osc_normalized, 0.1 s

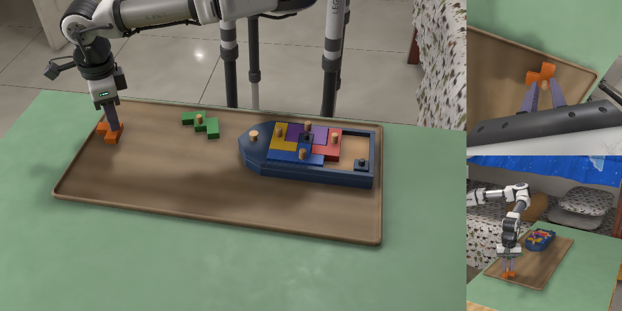R 689 -230 40, 0 -1 -100, -82 -57 0, 23. Camera 1328 254 654, -67 -24 -70, -28 96 -6

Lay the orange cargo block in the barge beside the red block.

[0.000, 0.000, 0.000, 0.000, 0.000, 0.000, 0.88]
